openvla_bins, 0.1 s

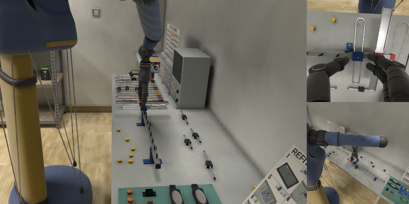R -53 -16 1513, -6 93 35, -12 -36 93, 49, tips 0 -36 176, 15 35 178, -15 35 178. Base. Camera 676, 6 -93 -37

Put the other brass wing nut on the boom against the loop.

128 128 128 128 128 128 82 128 128 128 128 128 128 128 128 128 128 128 128
